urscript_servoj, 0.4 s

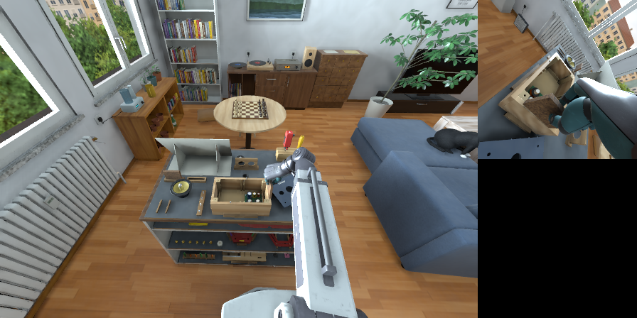R joints 8 91 32 36 -84 -103, 588 28 197, 22 -5 -97, 2 100 -5, 0, tips 16 40 122, 17 62 122, 7 33 70, -8 28 64, -17 31 56. Torso joints 694. Base. Camera 36 173 879, 73 2 -69, 2 -100 0
servoj([0.1455, 1.5829, 0.032, 0.6254, -1.4734, -1.8013])
rq_move(255)
set_thumb([0.016, 0.040, 0.122])
set_index([0.017, 0.062, 0.122])
set_middle([0.007, 0.033, 0.070])
set_ring([-0.008, 0.028, 0.064])
set_little([-0.017, 0.031, 0.056])
set_torso([0.694])
set_base([0.000, 0.000, 0.0000])

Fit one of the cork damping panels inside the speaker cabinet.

servoj([0.1439, 1.5680, 0.031, 0.6198, -1.4808, -1.7938])
set_thumb([0.018, 0.056, 0.116])
set_index([0.018, 0.049, 0.119])
set_middle([0.007, 0.032, 0.070])
set_ring([-0.008, 0.028, 0.063])
set_little([-0.017, 0.032, 0.057])
set_base([0.000, 0.000, -0.0001])
